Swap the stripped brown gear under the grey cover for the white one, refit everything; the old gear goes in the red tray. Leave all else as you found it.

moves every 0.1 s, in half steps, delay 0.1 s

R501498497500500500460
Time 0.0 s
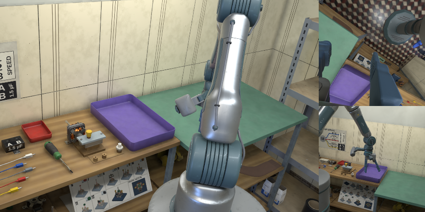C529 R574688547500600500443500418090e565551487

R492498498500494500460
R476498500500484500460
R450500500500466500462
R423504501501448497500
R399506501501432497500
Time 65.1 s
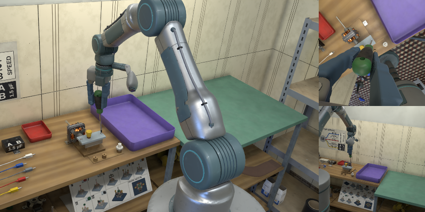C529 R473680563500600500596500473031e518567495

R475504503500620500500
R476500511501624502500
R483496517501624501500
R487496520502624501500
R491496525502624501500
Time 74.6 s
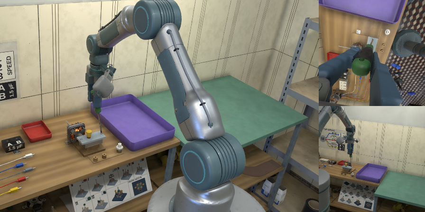C529 R468681564499600501562501422031e515569496

R528502492500382497500
R521502496499424498500
R510502498499468498500
R504502499501494498500
R502502498
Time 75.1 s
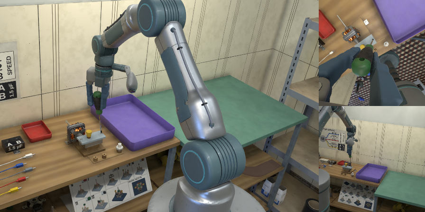C529 R473681562499600499598501478031e518567495

hold
hold
R502492498
R497484497500508500500
R487488499500548500500
R478498501502594500500
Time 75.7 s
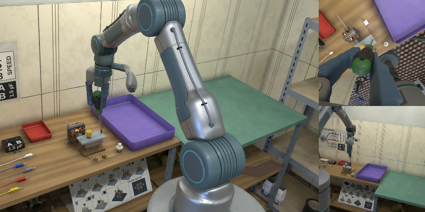C529 R472680562500600500597500476031e518566494

R474504510502620499500
R475500516500624500500
R484498521501624501500
R490496524502624501500
R497496527502624501500
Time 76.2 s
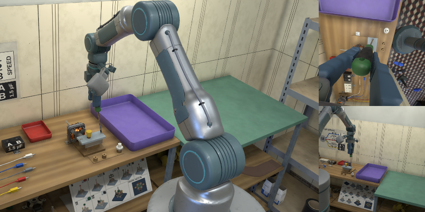C529 R467680566501600500534500406031e514571497

R501496528502624502500
R509498527502624502500
R515496525503624501500
R521496520502626499500
R524496516503626500500
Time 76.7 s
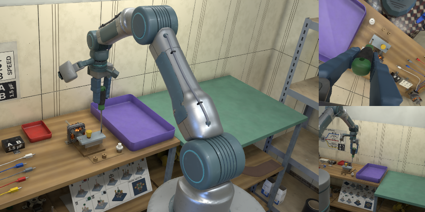C529 R468680573500600500431500428031e514575501

R528498509503624499500
R532496501503624499500
R531496494502624498500
R529496490502624500500
R526496483501624497500
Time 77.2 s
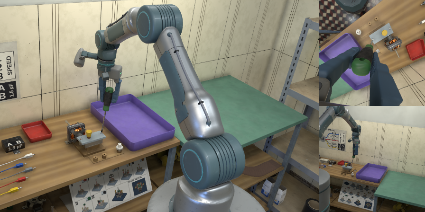C529 R475680576500600500405500531031e518574502

R525496479501624497500
R519496474501624499500
R514496469500624500500
R507496466500624500500
R498498469500616498500
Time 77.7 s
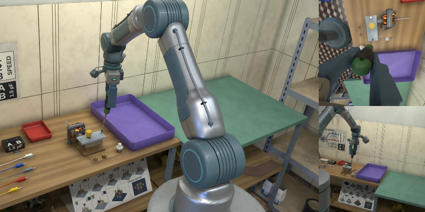C529 R480680571500600500486500599031e521568499

R496502478500574498500
R498504492499522498500
R503504507498456501500
R506504519498404501500
R499502525498378501500
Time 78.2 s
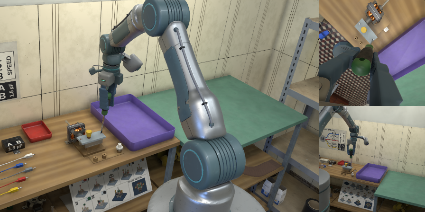C529 R480681568500600500529500596031e521567497

R492502525500374500500
R486502522500374500500
R482502519500374500500
R477502513500374500500
R474502507501374501500
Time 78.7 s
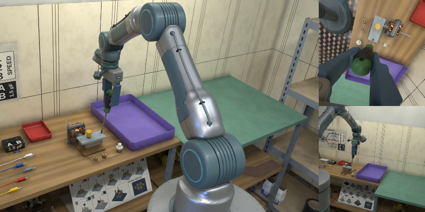C529 R477681575501600499428501569031e519573502

R472502500501372502500
R471502494499372503500
R473502488498374500500
R474502482498374502500
R479502475499374502500
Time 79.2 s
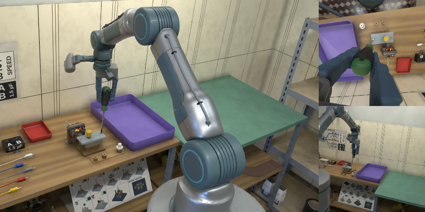C529 R470681575501600500406501466031e515576502

R483502472499372502500
R489502469499372501500
R496502467498374501500
R504500467498374501500
R511500467498374500500
